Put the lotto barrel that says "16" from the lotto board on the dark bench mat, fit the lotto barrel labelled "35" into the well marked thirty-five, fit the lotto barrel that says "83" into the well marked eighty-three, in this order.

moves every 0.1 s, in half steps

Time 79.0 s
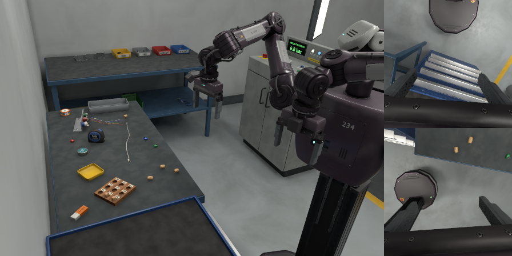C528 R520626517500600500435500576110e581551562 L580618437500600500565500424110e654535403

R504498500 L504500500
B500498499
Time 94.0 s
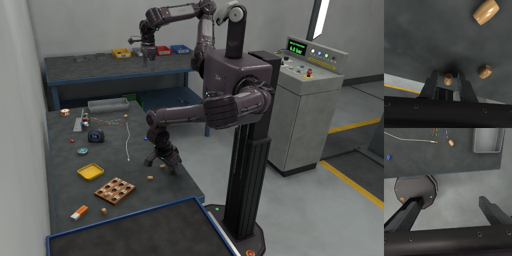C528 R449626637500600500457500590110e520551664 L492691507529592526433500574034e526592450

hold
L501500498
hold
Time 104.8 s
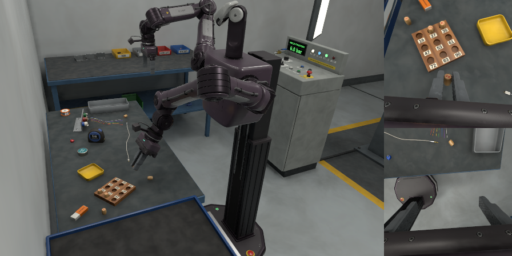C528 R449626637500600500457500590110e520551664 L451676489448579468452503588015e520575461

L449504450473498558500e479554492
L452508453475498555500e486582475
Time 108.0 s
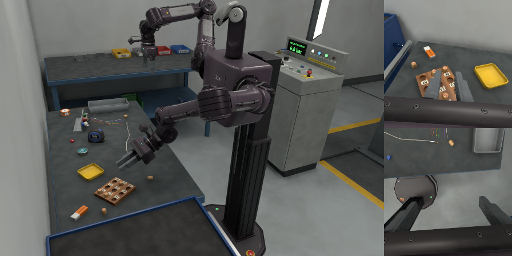C528 R449626636500600500457500590110e520551664 L440666479423546456450500587024e522587454

L503462499
L503482499
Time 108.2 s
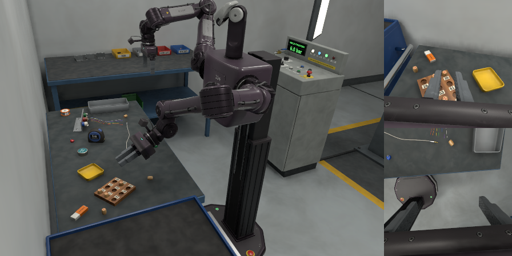C528 R449626637500600500457500590110e520551664 L440661479423546455450500587024e523586453

L501492498
hold
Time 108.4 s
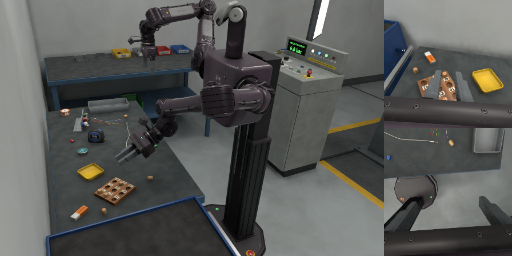C528 R449626637500600500457500590110e520551664 L440661479423546455450500587024e523585453

hold
hold
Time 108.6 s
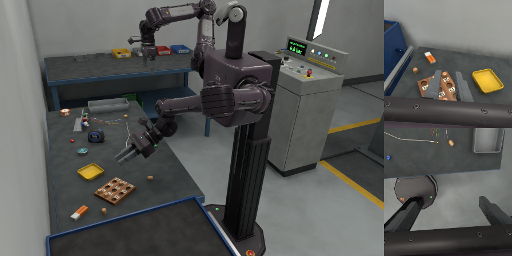C528 R449626636500600500457500590110e520551664 L440660479423546455450500586024e523585453

hold
hold
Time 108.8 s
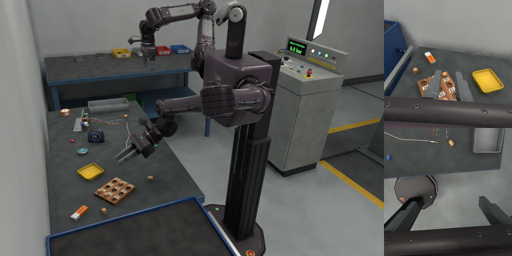C528 R449626637500600500457500590110e520551664 L440660479423546455450500586024e523585453

hold
hold
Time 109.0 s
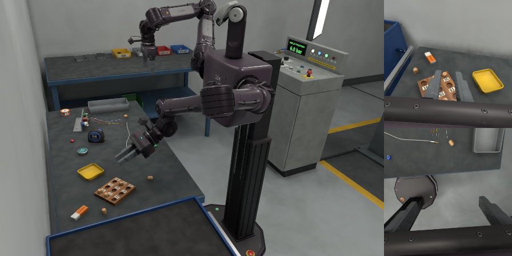C528 R449626637500600500457500590110e520551664 L440661479423546455450500586024e523585453

hold
hold
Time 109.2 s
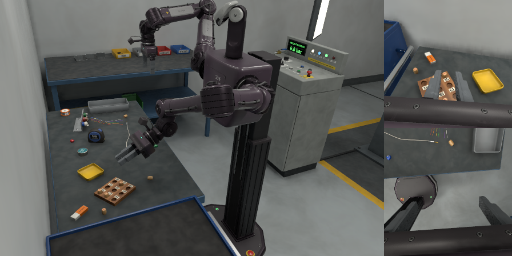C528 R449626637500600500457500590110e520551664 L440661479423546455450500586024e523585453

done
